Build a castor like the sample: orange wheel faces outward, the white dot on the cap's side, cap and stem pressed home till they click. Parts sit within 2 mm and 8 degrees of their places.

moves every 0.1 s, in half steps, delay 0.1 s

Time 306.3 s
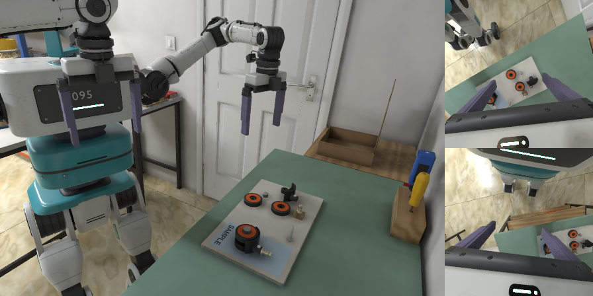C524 R438564402500600500578500563128e379508356 L533579463500600500577500563128e497513529

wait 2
L501502502498498501500
L502506506497494503500
L503510510495488504500
L501514510493484506500
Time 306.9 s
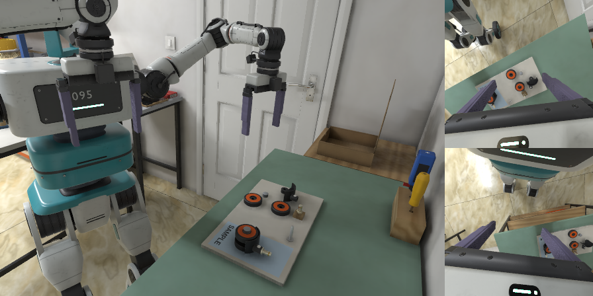C524 R438564402500600500578500563128e379508356 L534580464499600498575502566128e497514530

L501520510492484507500e504534522
L501526510492480509500e507544525
L498532507491478511500e507550525
L494536500489478514500e509556522
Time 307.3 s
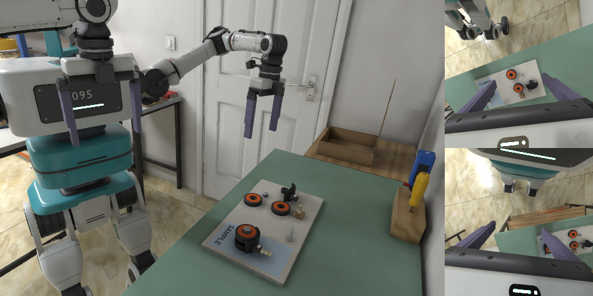C524 R438564402500600500578500563128e379508356 L534585466494599491565511576128e498521535

L489540493488478516500e512564517
L485544484489478518500e516568510
L481546470491478519500e521572500
L474546456492482521500e524574491
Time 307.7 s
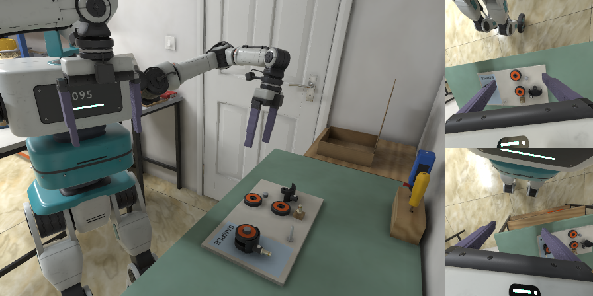C524 R438564403500600500578500563128e379508356 L531594463483597480549526584128e500535539

L469546445492486521500e530576481
L463540434496490520500e528574469
L458532423497492518500e534566454
L451526414499496517500e535554443
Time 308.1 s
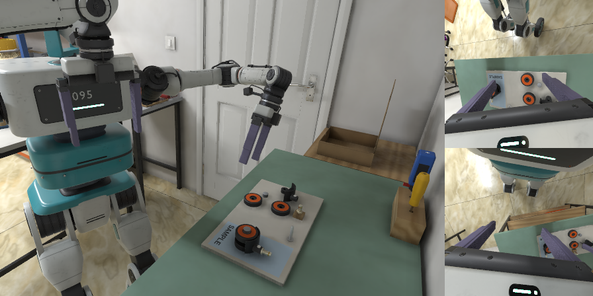C524 R438564403500600500578500563128e379508356 L524603450471592474535536586128e506551534

L448520411502500514500e537542428
L446510410505502509500e535530423
L442502413506504505500e532520417
L444494417508506500500e528506414
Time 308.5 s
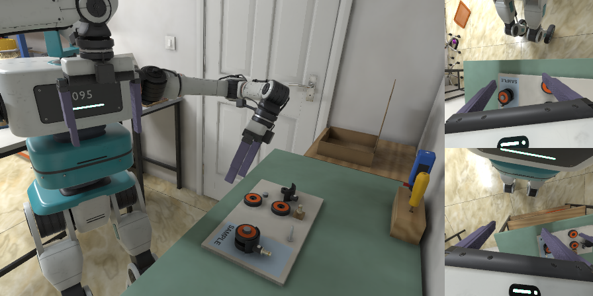C524 R438564402500600500578500563128e379508356 L512607431462590476532536588128e514561519

L447492422511506495500e525488411
L450488431510506491500e520476413
L455486440511506486500e513472419
L462484449511504482500e509462424
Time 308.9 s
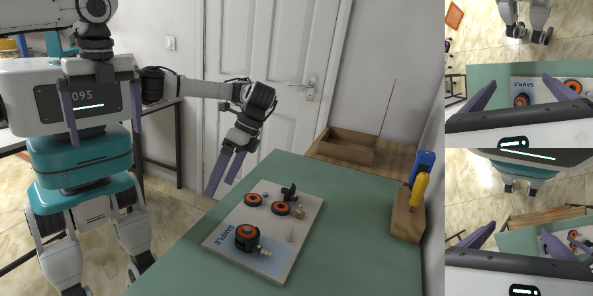C524 R438564402500600500578500563128e379508357 L500605415466593486538527589128e520560499

L470484455511502480500e504456430
Re500500500 L476484463508502479500e497456436
L481484470508502479500e494452445
L486484475506500479500e491454450
